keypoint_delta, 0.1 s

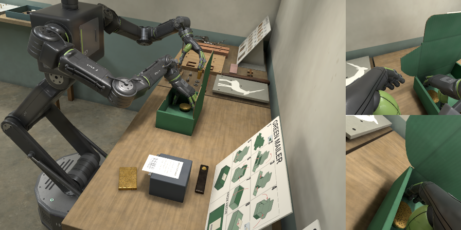R 124 663 1128, 2 100 1, 96 -1 -27, 90, tips 15 -6 125, 21 99 125, 4 99 126, -13 99 122, -28 99 105. L 135 516 1267, -22 82 -54, -93 -1 36, 80, tips 15 1 124, 21 -94 125, 4 -94 125, -12 -94 122, -27 -96 107. Base. Camera 1507, 5 54 84, 99 -10 0

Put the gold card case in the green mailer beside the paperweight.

R500465500495500500503500498t500500500i500500500m500500500r500500500l500500500 L500500500t500500500i500500500m500500500r500500500l500500500 B500500500
